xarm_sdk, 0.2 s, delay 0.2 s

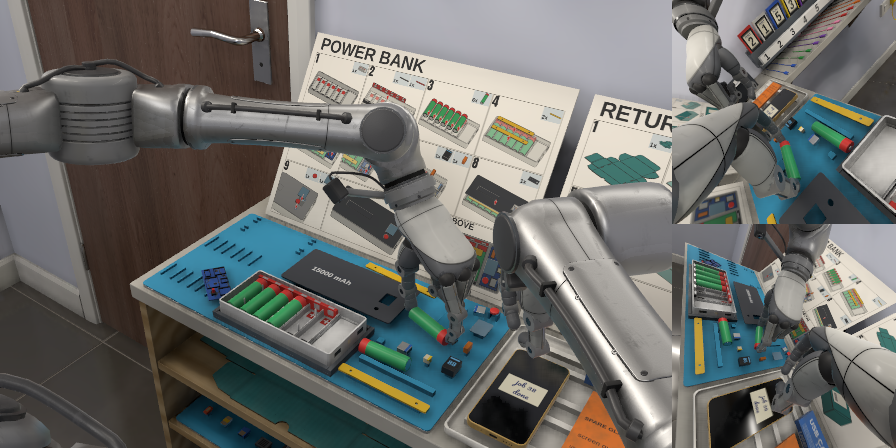R 658 -273 83, 0 0 -100, 67 74 0, 4, tips 17 36 122, 19 66 124, 7 47 80, -11 44 72. L 671 -152 34, -1 -1 -100, 23 97 -1, 39, tips 12 -12 134, 17 -88 135, 7 -47 70, -11 -45 62. Base. Camera 65 -489 604, 66 53 -53, 63 -78 0
right.set_servo_cartesian([657.8, -273.3, 82.6, 179.9, -0.1, 138.1])
right.set_gripper_position(37)
right.move_thumb(17.2, 35.7, 122.0)
right.move_index(18.7, 65.9, 124.1)
right.move_middle(6.8, 46.9, 80.4)
right.move_ring(-10.7, 43.5, 71.8)
left.set_servo_cartesian([671.2, -151.8, 33.9, -179.2, -0.2, 166.6])
left.set_gripper_position(323)
left.move_thumb(12.2, -11.7, 134.0)
left.move_index(16.6, -87.9, 135.2)
left.move_middle(6.8, -46.8, 70.0)
left.move_ring(-10.9, -45.0, 61.5)
base.move(0.0, 0.0, 0.0)

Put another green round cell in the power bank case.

right.set_servo_cartesian([657.7, -273.3, 82.6, 179.9, -0.1, 138.1])
right.set_gripper_position(36)
right.move_thumb(17.0, 35.8, 121.6)
right.move_index(18.5, 65.3, 124.0)
right.move_middle(6.6, 47.3, 80.2)
right.move_ring(-10.3, 42.9, 71.5)
left.set_servo_cartesian([659.0, -133.5, 63.1, -179.5, -0.2, 181.5])
left.set_gripper_position(203)
left.move_thumb(12.1, -21.0, 133.4)
left.move_index(17.2, -78.8, 134.9)
left.move_middle(6.8, -47.9, 67.9)
left.move_ring(-10.9, -46.5, 60.1)
